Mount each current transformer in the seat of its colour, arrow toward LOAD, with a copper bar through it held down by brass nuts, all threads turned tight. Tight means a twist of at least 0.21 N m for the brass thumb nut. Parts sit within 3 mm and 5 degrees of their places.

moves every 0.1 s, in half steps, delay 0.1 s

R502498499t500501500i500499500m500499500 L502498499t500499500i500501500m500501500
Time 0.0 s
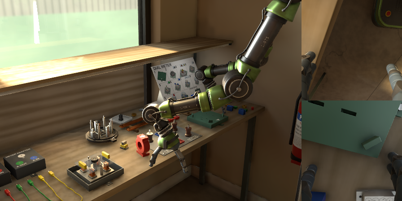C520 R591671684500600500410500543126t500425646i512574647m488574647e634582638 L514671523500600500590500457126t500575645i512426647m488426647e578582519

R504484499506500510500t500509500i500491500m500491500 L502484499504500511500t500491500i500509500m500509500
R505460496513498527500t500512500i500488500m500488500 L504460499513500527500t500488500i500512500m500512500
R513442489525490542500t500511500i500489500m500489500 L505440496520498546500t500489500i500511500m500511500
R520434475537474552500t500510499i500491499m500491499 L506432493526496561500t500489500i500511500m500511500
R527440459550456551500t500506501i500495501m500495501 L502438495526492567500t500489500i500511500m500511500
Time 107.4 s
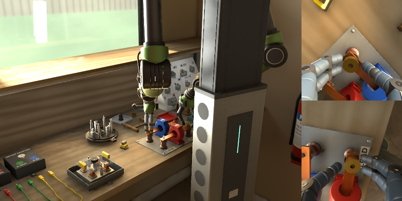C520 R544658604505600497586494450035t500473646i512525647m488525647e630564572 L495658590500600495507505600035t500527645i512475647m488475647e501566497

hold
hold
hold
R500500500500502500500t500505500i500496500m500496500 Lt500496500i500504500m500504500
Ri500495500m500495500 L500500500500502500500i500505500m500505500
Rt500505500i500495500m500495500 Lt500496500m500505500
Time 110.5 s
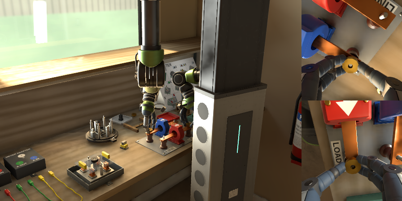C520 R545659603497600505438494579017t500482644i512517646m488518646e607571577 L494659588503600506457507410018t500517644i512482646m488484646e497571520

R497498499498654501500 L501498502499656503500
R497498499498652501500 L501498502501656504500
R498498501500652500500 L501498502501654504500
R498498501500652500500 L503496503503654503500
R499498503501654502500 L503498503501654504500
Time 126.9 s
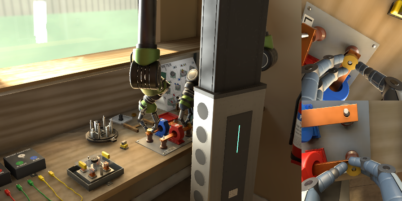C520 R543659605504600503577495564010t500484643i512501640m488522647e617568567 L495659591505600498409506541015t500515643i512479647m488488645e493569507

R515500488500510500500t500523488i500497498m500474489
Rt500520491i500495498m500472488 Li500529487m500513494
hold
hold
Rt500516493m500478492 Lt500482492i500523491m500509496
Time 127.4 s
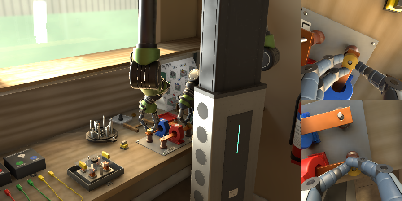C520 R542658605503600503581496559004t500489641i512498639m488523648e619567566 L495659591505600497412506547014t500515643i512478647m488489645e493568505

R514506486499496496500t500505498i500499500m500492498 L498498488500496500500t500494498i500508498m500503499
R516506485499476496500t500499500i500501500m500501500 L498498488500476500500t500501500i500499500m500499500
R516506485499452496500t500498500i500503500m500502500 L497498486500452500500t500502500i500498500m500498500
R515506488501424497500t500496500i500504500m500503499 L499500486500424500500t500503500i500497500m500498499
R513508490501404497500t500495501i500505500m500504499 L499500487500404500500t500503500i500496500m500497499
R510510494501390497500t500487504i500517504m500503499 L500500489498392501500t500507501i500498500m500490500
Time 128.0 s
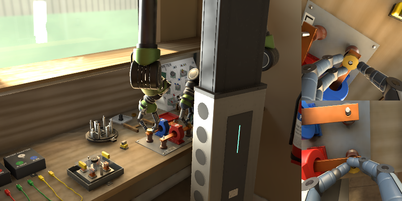C520 R543657604502600504568496573007t500489640i512501640m488526648e617568567 L495659590506600499404506529021t500519644i512476647m488486646e493569507

R511508496501390497500t500482506i500519506m500499500 L500500489498392501500t500507501m500488500
R509508496499418498500t500480506i500520506 L500498494498418501500t500507501m500488501
R507506497499450498500t500489503i500522507m500498499 Lt500502501i500501499m500494501
Rt500500501i500525508 Lm500500501
Rt500504499i500527508
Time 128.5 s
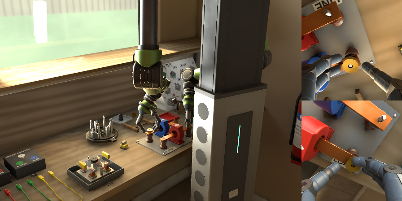C520 R544658603500600505515495599032t500469646i512511640m488526647e612570571 L494659589505600502405506469037t500527645i512474647m488472646e495570514

Rt500505499i500529508
Ri500531508
Rt500501500i500533508
Ri500535507
Ri500536507 L501500504
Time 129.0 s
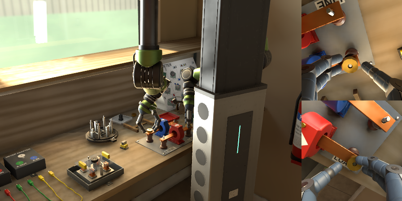C520 R544657602500600505511495599030t500473645i512515642m488526646e612570572 L494659588505600502406505466035t500526645i512475646m488474647e495571515

Ri500538506 L502500506
Ri500537506
Ri500537505
Ri500537505
hold
hold
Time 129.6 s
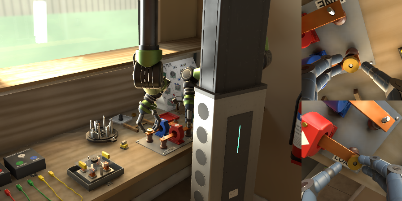C520 R544657602500600505511495599032t500473645i512520644m488526646e612570572 L494659589505600502406505467035t500526645i512475646m488474647e495571515

R503510507t500498500i500540503m500502500
R504504509i500541503
R504498509i500536503
R498486505i500487499
R499486498i500474499
R500490496i500475498
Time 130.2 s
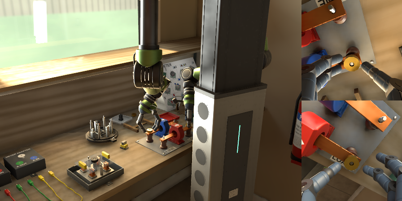C520 R545656604501600505511495599049t500471645i512547648m488528646e612570572 L495659590505600501406505467035t500526645i512475646m488474647e495571515

hold
Ri500494499
hold
hold
R500506500t500502500m500499500
R500512500t500509498i500494499m500493499
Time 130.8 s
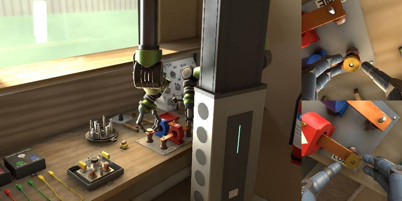C520 R545656603501600505511495599039t500471645i512528646m488528646e612569571 L494659589505600501406505466035t500526645i512475646m488474647e495571515

R500514500t500503500i500498500m500498500
R500514500t500510497i500491498m500492498
R499512498t500497501i500501501m500501501
Rm500502501
Rt500494502
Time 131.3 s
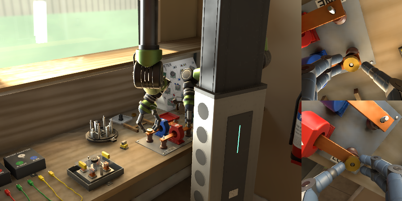C520 R544658603501600505511495599025t500479644i512522645m488522645e612570572 L494659589505600501406505466035t500526645i512475646m488474647e495571515

R502502499
hold
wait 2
R501500497500502500500t500504500i500495500m500496500 Lt500496500i500504500m500504500
Rt500505500m500495500 Lt500495500m500505500
Rt500505500i500495500m500495500 L502500499500502500500t500495500i500504500m500505500
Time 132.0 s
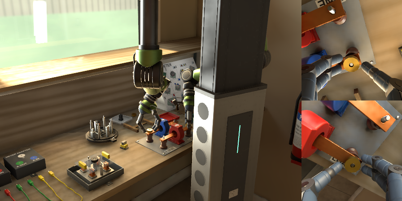C520 R545659603501600505511495599033t500474646i512525647m488525647e611570572 L494659589505600501406505466033t500526645i512475646m488475647e495571515

R500500500500502500500t500505500i500494500m500495500 Lt500495500i500504500m500505500
Rt500505500i500499500m500495500 L500500500502504499500t500495500i500504500m500505500
R500500500500506500500t500505500m500495500 L500500500502506499500t500501500i500504500m500505500
R499500498500526500500t500501499i500498499m500499499 L500500500502526499500t500501500i500499500m500505500
R499500498500550500500t500512495i500488496m500492497 L500500500500548500500m500505500
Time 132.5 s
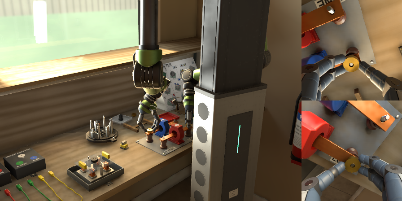C520 R544659603501600505513495599022t500480646i512521647m488518647e612570572 L494659589505600502405506468023t500521646i512480647m488482647e495571515

R498500501500576500500t500522490i500480493m500483493 L500500500501576502500m500502500
R498500501500594500500t500526488i500478492m500480492 L500500500501594502500t500489496i500509498m500507497
R496498501501606502500t500528486i500477491m500478491 L500500500501606502500t500479491i500518494m500515493
R496498501501606502500t500529484i500477490m500478490 L500498500500604500500t500470485i500525490m500522489
R496498501501580502500 L501498497501578502500
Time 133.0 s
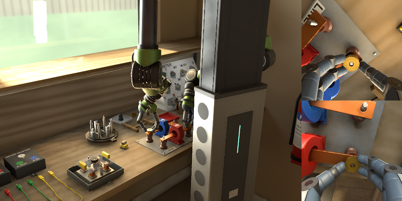C520 R544659603504600504556495583019t500482645i512518646m488517646e616568568 L495659590506600500401506515019t500520645i512481646m488487646e494569509

Rt500528485m500480491 L500498494501546502500t500474487i500526489m500517492
L497498493i500527488
Li500528488m500511495
Li500529487m500509496
L496500491498502501500
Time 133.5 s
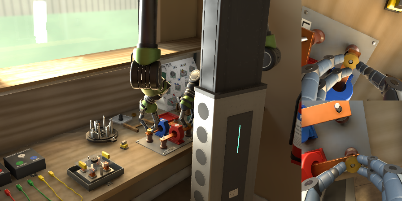C520 R544659603504600502581495559017t500482644i512517646m488516646e619567566 L495659591505600498412505546012t500516643i512479647m488494643e493568505

hold
hold
R501498502502544499500
R499498503502582499500
R499498503500582500500
R500498500501554502500i500480491m500477490
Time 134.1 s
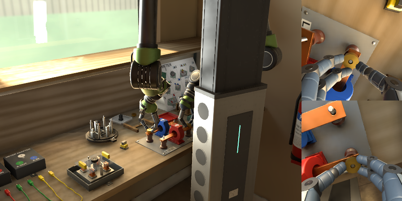C520 R544659604505600502589495544017t500482644i512516646m488517646e621566565 L495659591505600498412506547012t500516643i512479647m488494643e493568505

Li500530486m500508496
hold
hold
hold
R503498497499532498500t500527486i500481492m500475489
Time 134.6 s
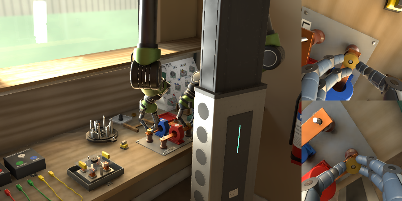C520 R544659604504600501597495524017t500483644i512516646m488519646e624565565 L495659591505600498412506547012t500516643i512479647m488494643e493568505

R504498499499562498500
R504498499499582498500 Lt500477488i500531485m500507497
R503498497500570500500
R502498493501544502500i500485493m500473488
Rt500526487i500488494m500472487
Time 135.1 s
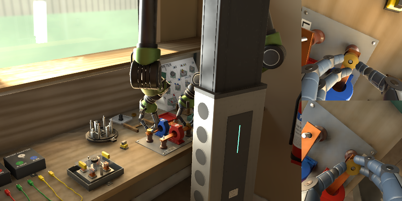C520 R544659605506600499599494491015t500483644i512511645m488520646e627565567 L495659591505600498412506547012t500515643i512479647m488494644e493568505

hold
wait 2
Rt500521491i500491496m500476490
Rt500508497i500496498m500490497 Lt500477489i500532484m500506498
R500498489500500500500t500499500i500501500m500501500
R502498489500496500500t500498500i500502500m500502500
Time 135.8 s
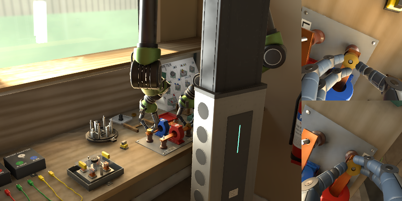C520 R544659605505600499598495483015t500484644i512511645m488521647e628564567 L495659591505600498412506547012t500516643i512479647m488494644e493568505

R502498489499480498500t500497500i500503500m500502500
R502498489499460498500t500496500i500504500m500503500
R501498487499434498500t500493501i500512501m500504500
R501498487499410498500t500493501i500515501m500502500
R498498490498396501500t500494501i500514500
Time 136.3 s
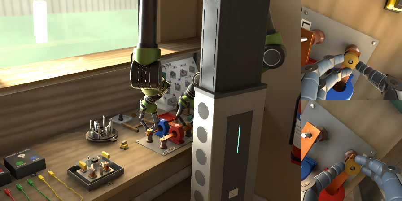C520 R544659605506600500600494500026t500478644i512517646m488525647e626565566 L495659591505600498412506547012t500516643i512479647m488494644e493568505

R496498495499394503500i500505500
R495498498499420503500t500500501i500499500
R497498499499452503500 Li500532483m500505498
hold
hold
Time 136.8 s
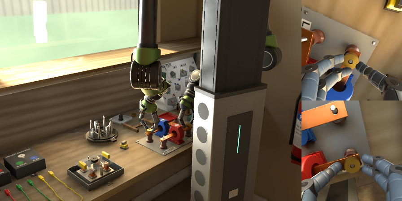C520 R544659604504600503583495556036t500473646i512526646m488526647e620567565 L495659591505600498412506547012t500516643i512479647m488494644e493568505

hold
hold
Rt500505500i500496501m500495500
R499500498500502500500t500506500m500494500
Rt500506500i500495500
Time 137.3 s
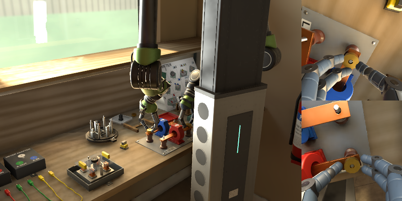C520 R544659604504600503581495558031t500476646i512524647m488524647e619567565 L495659591505600498412505547012t500516643i512479647m488494644e493568505

R499500498500504500500t500506500i500494500m500494500 Li500533482m500504499
Rt500501500i500494500m500494500
R501498497500506500500i500494500m500497500
R499498498500526500500i500497499m500500499
R499500498500548500500t500514495i500492497m500490497
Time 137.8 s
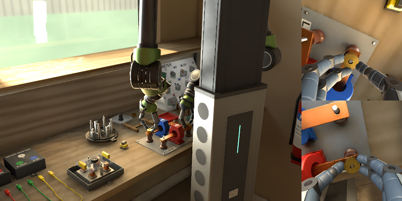C520 R544659604504600502583495556023t500478646i512517647m488519647e620567565 L495659591505600498412505547012t500516643i512479646m488494644e493568505

R499500498502574499500t500525489i500485493m500482493
R499498498502590499500i500485494m500481493
R500498500502598499500t500525488i500483493m500480492
R502498499500598500500t500529486i500480492m500477490
R501498497501576502500t500530484i500480491m500475489
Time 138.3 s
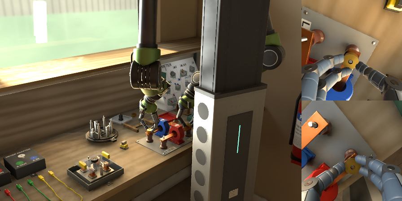C520 R544659605506600501599494509018t500482645i512514646m488519647e624565566 L495659591505600498412506547012t500515643i512479646m488494644e493568505

Rt500529485i500484492m500473488 Lt500478490
Rt500527486i500486493m500472487
hold
hold
Ri500487494m500470487
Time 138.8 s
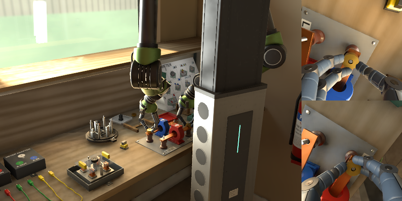C520 R544659605505600500598495483014t500484644i512510645m488520647e628564567 L495659591505600498412505547012t500516643i512479646m488494644e493568505

Rt500523489i500489495m500474489 Lt500481491i500528487m500503499
R500498489498504501500t500510496i500495498m500489496 Lt500492497i500513495m500501500
Rt500499500i500501500m500501500 Lt500501500i500499500m500499500
Rt500498500i500502500m500501500 Lt500502500i500498500m500498500
Rt500497500i500502500m500502500 Lt500503500i500498500m500497500
Rt500496500i500503500m500503500 Lt500503500i500497500m500495500
R502498489t500489500i500516500m500509499 Lt500511501i500491500m500479502
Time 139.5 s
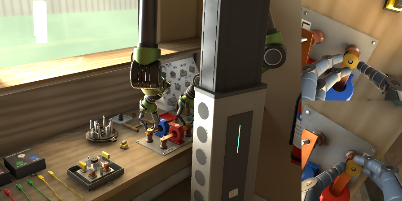C520 R544659605504600500598496482019t500481644i512512646m488523647e628564567 L495659591505600498412505547017t500518644i512476647m488493644e493568505

R502494489t500491501i500520500m500507499 L498496488t500509501i500492500m500474502
R502486489t500493501i500522500m500503499 L498488488t500508501i500496500m500472502
R500472496i500509501 L500474494i500501500m500486501
R500460500i500500501m500499500 L500460500m500499501
R501450502 L501448504m500505501
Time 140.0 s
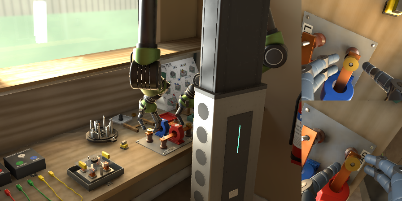C520 R544657604505600499598495482043t500471645i512533646m488530646e629564567 L494657589505600498412505547044t500529645i512469647m488466646e493568504

R501442502t500499500 L501442502m500505500
R500446500i500498500 L500446500
R501454497 L501454497
R499470498 L501468497m500501500
R500482500
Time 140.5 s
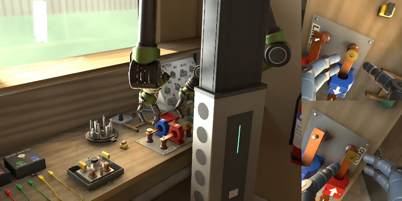C520 R544647604505600499598495482042t500470645i512529647m488529646e632562566 L495647590505600498412505547042t500529645i512471647m488470647e492567501

L500494500
hold
hold
hold
hold
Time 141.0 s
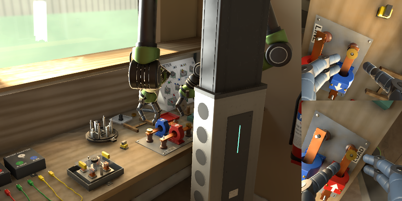C520 R544645604505600499598495482042t500470645i512529647m488529646e632562565 L495645590505600497412505547042t500529645i512471647m488471647e492567501

hold
L499498498
L499500496
hold
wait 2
R514494525501478497500t500502500i500498500m500498500 L502488499
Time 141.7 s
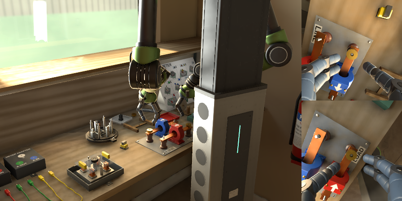C520 R544645604505600499598495482042t500470645i512529647m488529646e632562565 L494645589505600497412505547042t500529645i512471647m488471647e492567500

R527486554504458494500t500504500i500495500m500495500 L504478499
R542478587506432493500t500504500 L506466498
R552472606508416493500t500504500i500495500m500495500 L507460497500498500500
R561466618508404493500t500504500i500495500m500495500 L507454497
R568464624509400490500t500504500i500495500m500495500 L508452499
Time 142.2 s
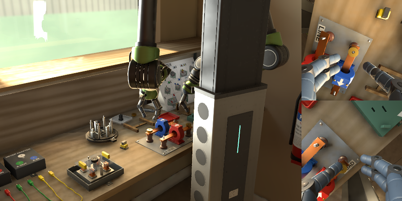C520 R551642617509600504598491516032t500475645i512524647m488524646e623564557 L495640589505600498412505547042t500529645i512471647m488471647e492566500

R576464625513400489500t500504500i500495500m500495500 L508450499500498500500
R587464623515402488500t500504500i500495500m500495500 L511450500500498500500
R597466617520404486500t500504500i500495500m500495500 L510448498500496500500
R603466610525408486500t500504500i500495500m500495500 L510448498
R609466603531412486500t500504500i500495500m500495500 L510448498
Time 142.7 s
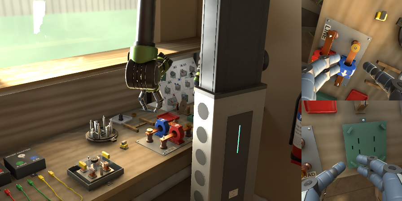C520 R567635641507598520568480571019t500481645i512516647m488517646e603569561 L497631589505600498411505545042t500529645i512471647m488471647e490566499

R612466600535416484500t500504500i500495500m500495500 L510448498500498500500
R615464597537420484500t500504500i500495500m500495500 L509446496
R616460594536424482500t500504500i500495500m500495500 L509446496500498500500
R617454592532430483500t500504500i500495500m500495500 L509448496
R617448590530432482500t500504500i500495500m500495500 L510448498500496500500
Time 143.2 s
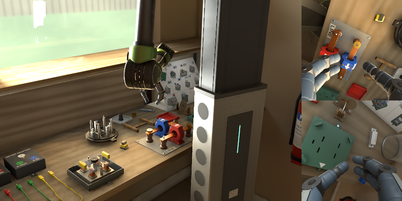C520 R588628661497590544520458588006t500487645i512509647m488510647e596570566 L499620589505600498410505544042t500529645i512471647m488471647e489566499

R617444590525436482500t500504500i500495500m500495500 L510450498
R615440591524438480500t500504500 L510450498
R614436589522440481500t500504500 L510450498
R611432588521442481500t500502500 L510450498500498500500
R611426586518444485500t500505498i500495498m500495498 L509452496
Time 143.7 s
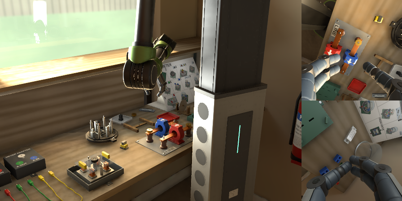C520 R610617679485582555478443579000t500492645i512504647m488504647e593572578 L500610589505600498410505543042t500529645i512471647m488471647e488566500

R608420585514448486500t500514492i500488494m500488494 L507452497500498500500
R605416582511452489500t500523485i500481489m500481489 L507452497498498501500
R601412579508454493500t500520488i500483491m500483491 L507454497
R591418570505460496500t500513493i500489494m500489494 L507458497500498500500
R576428558503468497500t500505498i500495498m500495498 L507464497500498500500
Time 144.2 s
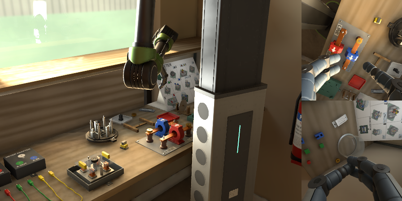C520 R630602696471579554449440562000t500497642i512500645m488500645e601571599 L502601588505600498409505542042t500529645i512471647m488471647e488567503

R551448538502478499500t500499501i500501500m500501500 L505476496
R529468519t500497501i500502501m500502501
hold
hold
L499498496
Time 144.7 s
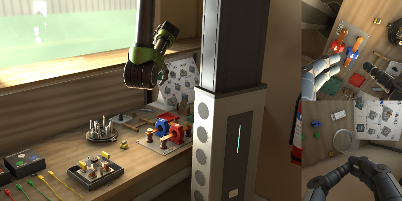C520 R638594702465579551442439554000t500494644i512503646m488503646e609567611 L503597588505600498409505541042t500529645i512471647m488471647e488568505

hold
hold
hold
R499500496 L499500498
R499506496e499508498 L499508496e500508500
R499516496e499520498 L499518496e500520500
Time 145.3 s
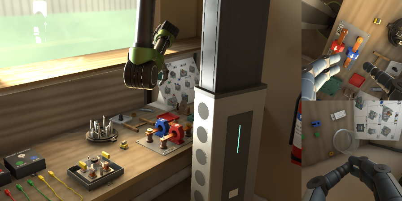C520 R638594702465579551442439554000t500494644i512503646m488503646e609567611 L503597588505600498409505541042t500529645i512471647m488471647e488568505

R499530496e500534500 L499532496e500534500
R499544498e500546500 L499544498e500546500
R499556498e499554498 L499558498e499552498
R499566498e499558496 L499566498e499556496
R499566498i500499500m500499500e499560496 L499568496e499556496
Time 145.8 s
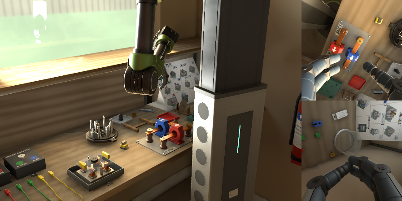C520 R638600702465579551442439554000t500494644i512503646m488503646e609573611 L503604588505600498409505541042t500529645i512471647m488471647e489574505

R499562496t500501501e499560498 L499564496e499558498
R499558496e499560498 L500560496e500558500
R499556496e500558500 L501558497e500558500
R499554498i500499499e500558500 L501556497e501558502
R501554497e500558500 L499556498e500558500
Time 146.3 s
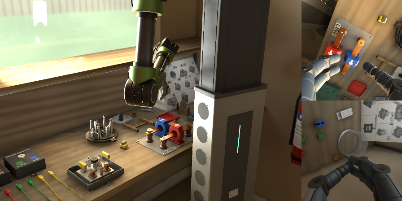C520 R638613702465579551442439554000t500495644i512503646m488503646e609584611 L503617588505600498409505541042t500529645i512471647m488471647e488585505

R501556497e500558500 L499558496e500558500
R500556496e499558498 L499558496e500558500
R499554496e500558500 L499556496e500558500
R499554496e500558500 L499556498e501558502
R499554498e500558500 L499556498e501558502
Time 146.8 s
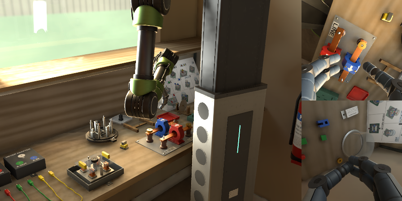C520 R638624702465579551442439554000t500495645i512503646m488503646e609596611 L503628588505600498409505541042t500529645i512471647m488471647e488597505

R499556498e500558500 L499558498e500558500
R499554498e500558500 L499556498e500558500
R499556498e500558500 L499558496e500558500
R499556498e500558500 L499556496e500558500
R499556498e500558500 L499558496e500558500
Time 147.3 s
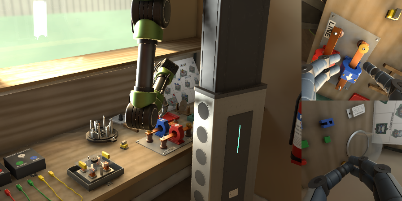C520 R638636702465579551442439554000t500495645i512503646m488503646e609607611 L503639588505600498409505541042t500529645i512471647m488471647e488608505

R499552496e500558500 L499552498e501558502
R499542496e501556502 L501544497e502558506
R499530496e501544502 L501532497e502548506
R501516497
L499508498
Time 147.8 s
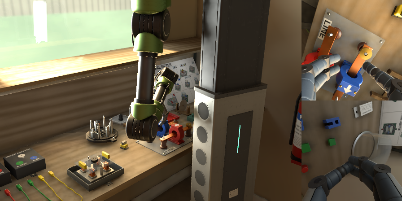C520 R638645702465579551442439555000t500495645i512503646m488503646e609618611 L503649588505600498409505541042t500529645i512471647m488471647e488619505

hold
hold
hold
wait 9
R501500502501500497500 L480502521503496503500
R503502507 L459502544505494507500
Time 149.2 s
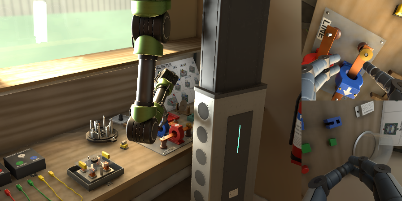C520 R638646702465579551442439554000t500495645i512503646m488503646e609619611 L503650588505600498409505541042t500529645i512471647m488471647e489621505

R505506513503500497500 L437504574507490512500
R507508519 L424506596508488516500
R508510520503500497500 L419506611512486519500
R508510520503502497500 L422506620513486523500
R508508520505502496500 L429504626515486527500
